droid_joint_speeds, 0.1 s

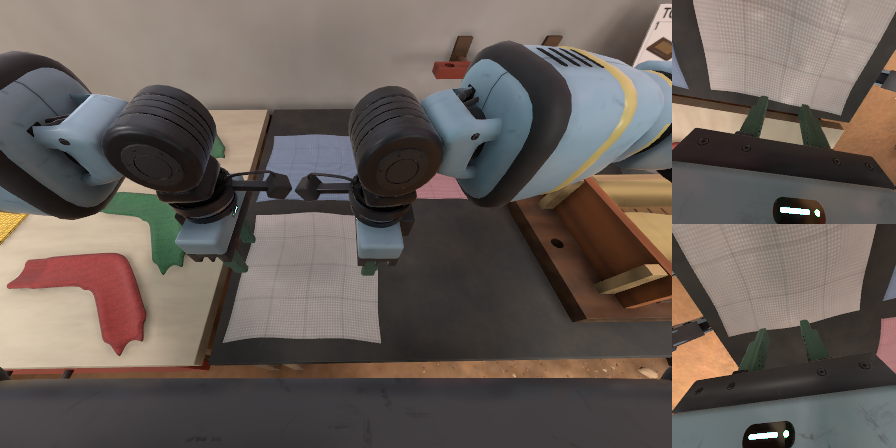R joints 134 23 -93 119 97 -87 6, 403 -50 73, 0 -1 -100, 100 -1 0, 44. L joints 134 42 -94 127 96 -87 -6, 409 151 70, -1 0 -100, -100 2 1, 44. Torso joints 267. Base. Head 0 55. Camera 228 0 406, 57 0 -82, 0 -100 0

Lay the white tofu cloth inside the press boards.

[-0.16, -0.04, -0.16, 0.00, -0.24, 0.13, 0.04, 0.60, -0.19, 0.03, -0.12, 0.04, -0.27, 0.12, 0.02, 0.60, 0.001, 0.000, 0.000, 0.00, 0.00, 0.00]
